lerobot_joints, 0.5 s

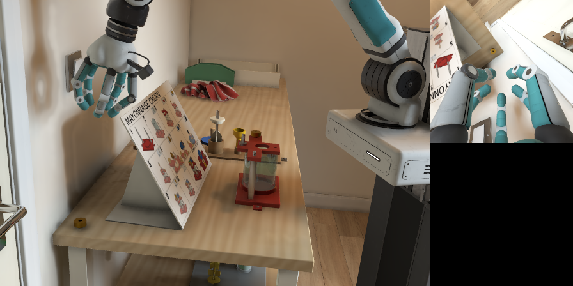R joints -4 33 75 -8 56 26, 755 24 1159, 29 -9 -95, 90 -31 30, 42, tips 0 -29 146, 27 -9 147, 16 23 146, -17 24 147, -27 -9 146. Torso joints 746. Base. Camera 764 1011 1433, -24 -91 -34, -97 24 5
{"j1.pos": -4.2, "j2.pos": 33.1, "j3.pos": 74.8, "j4.pos": -7.6, "j5.pos": 56.0, "j6.pos": 26.3, "grip.pos": 26, "thumb_x.pos": 0.0, "thumb_y.pos": -29.1, "thumb_z.pos": 146.4, "index_x.pos": 27.4, "index_y.pos": -9.0, "index_z.pos": 146.5, "middle_x.pos": 16.4, "middle_y.pos": 23.1, "middle_z.pos": 146.2, "ring_x.pos": -17.1, "ring_y.pos": 23.7, "ring_z.pos": 146.5, "little_x.pos": -27.1, "little_y.pos": -9.0, "little_z.pos": 146.4, "t1.pos": 746.0, "forward.pos": 0.0, "left.pos": 0.0, "turn_left.pos": 0.0}

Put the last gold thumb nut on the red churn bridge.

{"j1.pos": -2.7, "j2.pos": 52.9, "j3.pos": 57.2, "j4.pos": -9.3, "j5.pos": 63.7, "j6.pos": 25.2, "grip.pos": 26, "thumb_x.pos": 0.0, "thumb_y.pos": -28.4, "thumb_z.pos": 146.3, "index_x.pos": 27.3, "index_y.pos": -8.9, "index_z.pos": 146.6, "middle_x.pos": 16.0, "middle_y.pos": 22.9, "middle_z.pos": 146.5, "ring_x.pos": -16.7, "ring_y.pos": 23.3, "ring_z.pos": 146.5, "little_x.pos": -26.6, "little_y.pos": -9.8, "little_z.pos": 146.6, "t1.pos": 746.0, "forward.pos": -0.1, "left.pos": -0.1, "turn_left.pos": 0.0}
